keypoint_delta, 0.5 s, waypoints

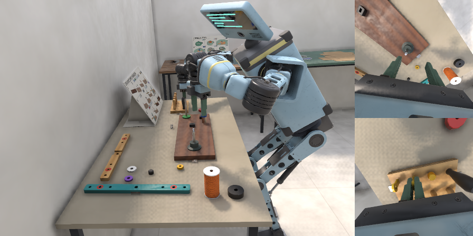R 8 570 1676, 0 100 0, -5 0 -100, 6. L 64 406 1043, 0 100 -1, 46 0 -89, 62. Base. Camera 617, -3 38 92, 100 7 0

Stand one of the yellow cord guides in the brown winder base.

R516399452499499492500499504 L500500500 B500500500
